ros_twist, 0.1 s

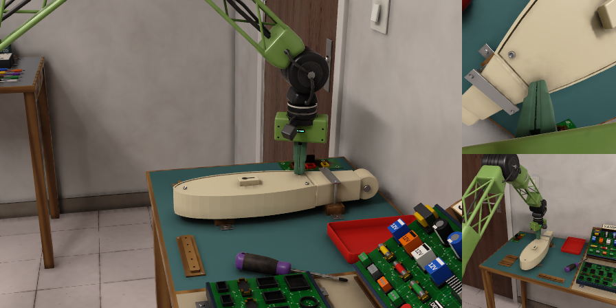R 980 -9 866, 0 0 -100, -93 36 0, 0. Base. Camera 583 -1249 1414, 18 92 -36, 98 -19 0

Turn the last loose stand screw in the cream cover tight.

twist: {linear: {x: 0.003, y: 0.000, z: 0.001}, angular: {x: -0.02, y: -0.03, z: -1.62}}
gripper: {position: 0.000}
cmd_vel: {linear: {x: 0.000, y: 0.000}, angular: {z: 0.00}}
